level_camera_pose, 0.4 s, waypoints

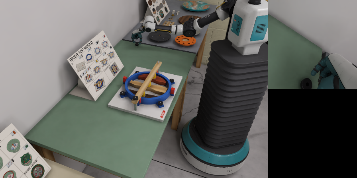R 18 939 1842, 0 100 0, -86 0 51, 26, tips 15 18 124, 15 75 125, 7 44 74, -10 40 66, -21 39 60. Base. Camera 970, 0 61 79, 100 1 0
R504735711500600500414500551026t500500500i500500500m500500500r500500500l500500500 B500500500

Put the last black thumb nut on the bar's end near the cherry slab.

R504739711500600500414500551027t500500501l501500499
